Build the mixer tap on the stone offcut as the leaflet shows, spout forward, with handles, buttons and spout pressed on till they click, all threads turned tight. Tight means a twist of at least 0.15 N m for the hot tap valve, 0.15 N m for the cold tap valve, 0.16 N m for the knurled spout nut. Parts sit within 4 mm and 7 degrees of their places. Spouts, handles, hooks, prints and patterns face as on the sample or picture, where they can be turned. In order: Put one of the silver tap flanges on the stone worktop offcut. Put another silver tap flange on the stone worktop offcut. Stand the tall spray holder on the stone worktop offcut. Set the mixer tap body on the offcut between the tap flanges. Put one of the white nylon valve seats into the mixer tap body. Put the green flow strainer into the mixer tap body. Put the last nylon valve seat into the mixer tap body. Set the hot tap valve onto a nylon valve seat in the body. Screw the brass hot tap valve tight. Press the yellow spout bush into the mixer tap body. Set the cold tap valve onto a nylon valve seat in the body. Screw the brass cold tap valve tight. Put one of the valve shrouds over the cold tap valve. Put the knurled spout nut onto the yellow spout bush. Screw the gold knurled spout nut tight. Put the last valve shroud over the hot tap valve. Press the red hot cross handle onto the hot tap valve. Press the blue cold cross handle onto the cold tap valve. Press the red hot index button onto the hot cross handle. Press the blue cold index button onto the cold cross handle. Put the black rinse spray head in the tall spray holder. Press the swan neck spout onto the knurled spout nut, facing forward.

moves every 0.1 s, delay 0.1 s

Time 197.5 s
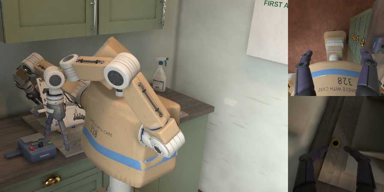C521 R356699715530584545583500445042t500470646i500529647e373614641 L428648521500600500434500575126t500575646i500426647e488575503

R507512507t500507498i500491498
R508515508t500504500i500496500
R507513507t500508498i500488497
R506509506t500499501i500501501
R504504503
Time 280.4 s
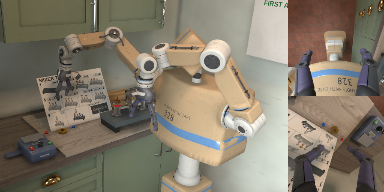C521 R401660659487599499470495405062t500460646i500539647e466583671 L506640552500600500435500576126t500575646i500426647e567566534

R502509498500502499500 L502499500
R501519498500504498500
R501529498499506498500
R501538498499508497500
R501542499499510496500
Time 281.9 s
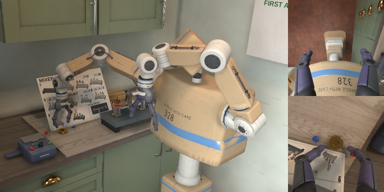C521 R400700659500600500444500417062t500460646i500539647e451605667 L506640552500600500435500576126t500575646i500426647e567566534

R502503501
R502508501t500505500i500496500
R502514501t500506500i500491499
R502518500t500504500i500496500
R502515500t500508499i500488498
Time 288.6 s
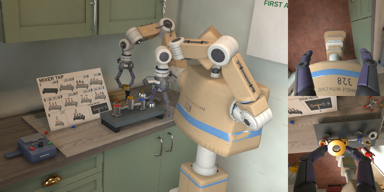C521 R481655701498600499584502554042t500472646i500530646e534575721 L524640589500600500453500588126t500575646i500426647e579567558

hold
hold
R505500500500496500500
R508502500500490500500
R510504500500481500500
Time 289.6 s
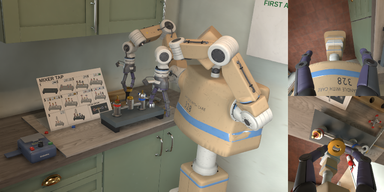C521 R486659701499600500545501589042t500472646i500530646e536578724 L524640589500600500453500588126t500575646i500426647e579567558

R508505501500478500500
R505504501500487499500
R503502500500493500500
R502500499500498500500
hold
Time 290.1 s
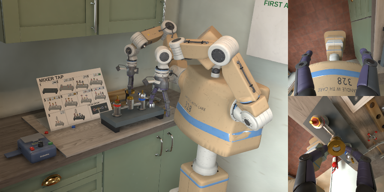C521 R489663702500600500510500600042t500472646i500530646e537579726 L524640589500600500453500588126t500575646i500426647e579567558

hold
hold
R502499500
R502501500
R502503499
R502504499
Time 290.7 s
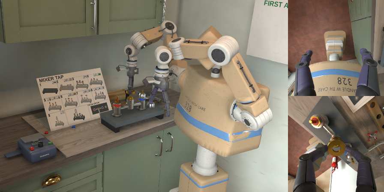C521 R489663702500600500510500599042t500472646i500530646e537579726 L524640589500600500453500588126t500575646i500426647e579567558

R502504499
R502503499
R502503499
R502504499
R501504499
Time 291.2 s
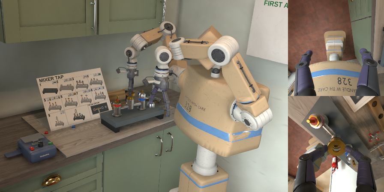C521 R489666701500600500510500599042t500472646i500530646e536581727 L524640589500600500453500588126t500575646i500426647e579567558

R501504499
R502504499
R502504500
R502503500
R502503499
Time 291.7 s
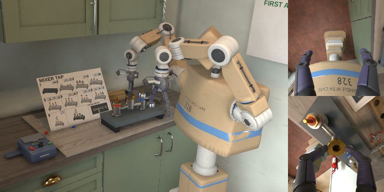C521 R489670701500600500510500599042t500472646i500530646e534582728 L524640589500600500453500588126t500575646i500426647e579567558

R501502499
hold
R502498499
hold
hold
hold
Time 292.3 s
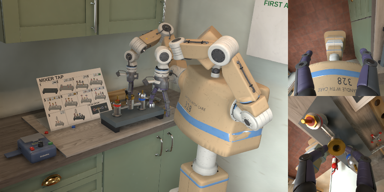C521 R489671701500600500510500599041t500472646i500530646e534583728 L524640589500600500453500588126t500575646i500426647e579567558

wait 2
Rt500515496i500477494
Rt500503499i500496499
R502498500t500498500i500502500
R502499501500497501500t500496500i500503500
R502499501500481501500t500494500i500505500
R502499501500463500500t500494500i500505500
R502499500500455500500t500495500i500502500
R501499499500456500500t500498500
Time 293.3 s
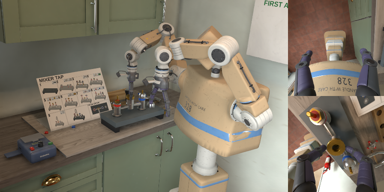C521 R489671702500600500482500598054t500465646i500535646e535582728 L524640589500600500453500588126t500575646i500426647e579567558

R501498499500473500500
Rt500501500
hold
Rt500506500i500494500
Rt500502500i500497500
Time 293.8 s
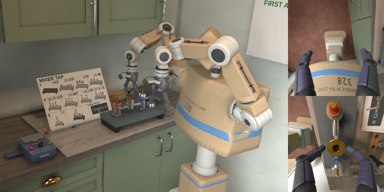C521 R489671702500600500444500583056t500463646i500536646e535582728 L524640589500600500453500588126t500575646i500426647e579567558

Rt500510498i500485497
Rt500505500i500495500
Rt500500501i500499500
Rt500509498i500486497
Rt500518494i500472491
Rt500524492i500465487
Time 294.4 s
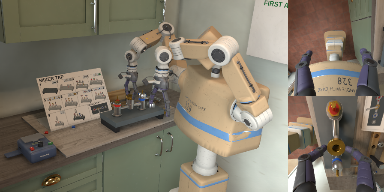C521 R489671702500600500444500583045t500469646i500531646e535582728 L524640589500600500453500588126t500575646i500426647e579567558

Rt500518495i500472491
Ri500473492
Rt500518495i500472491
Ri500471490
Rt500520494i500470489
R502500499500503500500i500468489
R502500500500521500500t500521493i500467488
R502500500500541500500
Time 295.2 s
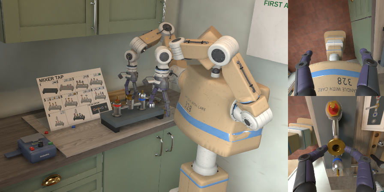C521 R489670702500600500449500586041t500471645i500529646e535582728 L524640589500600500453500588126t500575646i500426647e578567558

R502500499500551500500t500523492i500465486
R502500500500553500500
R502500500500554500500
R502500500500553500500
R502500500500553500500
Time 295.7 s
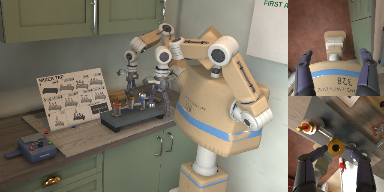C521 R489671702500600500539500592041t500471645i500528646e534584729 L524640589500600500453500588126t500575646i500426647e579567558

R502500500500554500500
R502500500500553500500
R502500501501554500500
R502500501501553500500
R503500501500554500500
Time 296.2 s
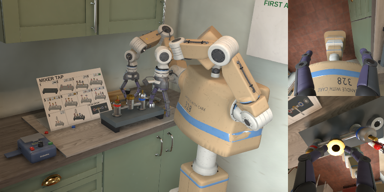C521 R489671702500600500598500518041t500471645i500528646e534585730 L524640589500600500453500588126t500575646i500426647e579567558

R503500501500553500500e499501501
R503500501500554500500e501492494
R503500501500553500500
R503500501500554500500
R503500501500554500500e498501500
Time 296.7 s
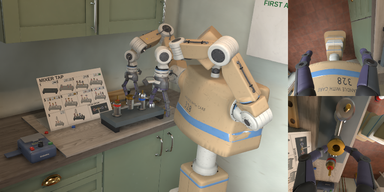C521 R489671702499600500570500428041t500471645i500528646e534584729 L524640588500600500453500588126t500575646i500426647e579567558

R503500500500553500500
R504500500500553500500
R504500500500553499500
R503500500500554499500
R503500500500554500500
